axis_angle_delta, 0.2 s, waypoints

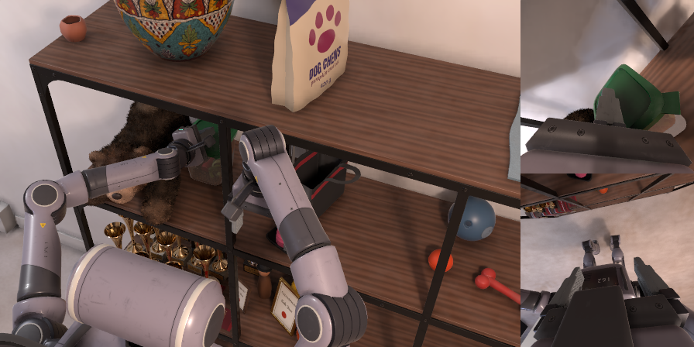R 325 -97 312, 0 0 -100, 0 -100 0, 94. L 728 246 148, 97 0 -24, -22 -41 -88, 0. Camera -365 -414 1151, 67 31 -67, 42 -91 -1

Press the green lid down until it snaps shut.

right position: 0.3 0.1 -0.1; rotation: -0.33 0.94 0.10 0.2
left position: 0.0 0.0 -2.4; rotation: -0.13 0.99 -0.01 3.4
